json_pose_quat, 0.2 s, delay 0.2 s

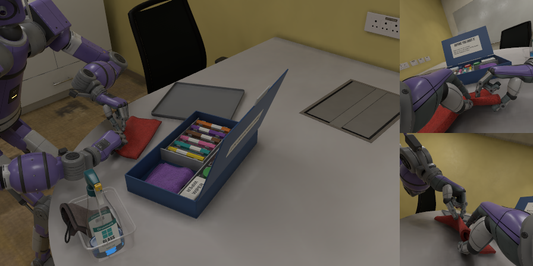R 466 -32 33, -1 73 -68, 44 62 65, 22, tips 15 21 124, 15 72 125, 6 44 74, -10 41 66. L 453 19 65, 33 -31 -89, -94 -8 -32, 0, tips 17 -39 124, 19 -56 125, 6 -45 62, -10 -43 56. Base. Camera 1138 -1020 847, -29 78 -56, 95 32 -4
{"right": {"position": [0.466, -0.032, 0.033], "rotation": [0.095, -0.202, -0.895, -0.386], "gripper": 0.022, "thumb": [0.015, 0.021, 0.124], "index": [0.015, 0.072, 0.125], "middle": [0.006, 0.044, 0.074], "ring": [-0.010, 0.041, 0.066]}, "left": {"position": [0.453, 0.019, 0.065], "rotation": [0.004, -0.696, 0.679, -0.233], "gripper": 0.000, "thumb": [0.017, -0.039, 0.124], "index": [0.019, -0.056, 0.125], "middle": [0.006, -0.045, 0.062], "ring": [-0.010, -0.043, 0.056]}, "base": [0.000, 0.000, 0.000]}

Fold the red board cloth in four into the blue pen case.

{"right": {"position": [0.465, -0.027, 0.033], "rotation": [0.095, -0.202, -0.895, -0.387], "gripper": 0.024, "thumb": [0.015, 0.020, 0.124], "index": [0.015, 0.074, 0.125], "middle": [0.006, 0.044, 0.075], "ring": [-0.010, 0.040, 0.066]}, "left": {"thumb": [0.018, -0.057, 0.117], "index": [0.020, -0.039, 0.118]}}
